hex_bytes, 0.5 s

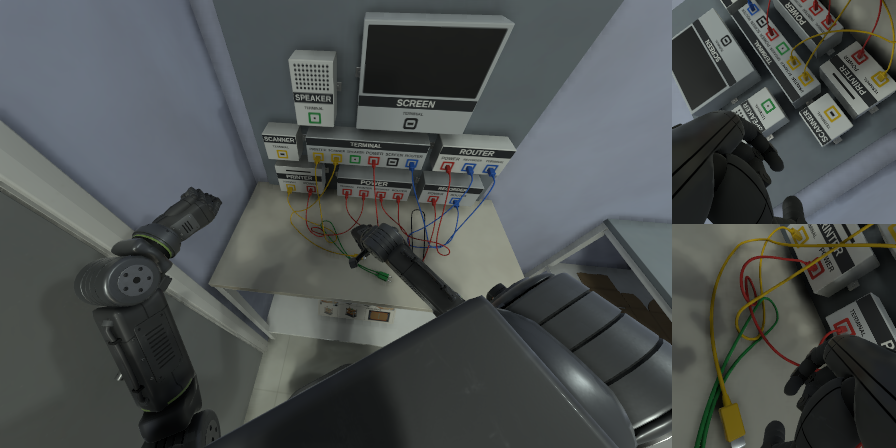R 78 602 377, 14 99 9, -43 -2 90, 14, tips 14 20 91, 14 58 92, 6 37 62, -8 34 55, -18 33 50. L -294 337 325, -46 18 87, -88 0 -47, 14, tips 14 -21 90, 14 -58 91, 5 -37 62, -8 -34 55, -18 -33 50. Base. Head -25 52. Camera 1516, 0 79 61, 100 0 0

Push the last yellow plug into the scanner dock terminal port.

76A7919588C794CCC6D198008008008008008008008008008008008008008008008008047FF800800800D2A800800800800800800800800800800800800800800800800800800800800
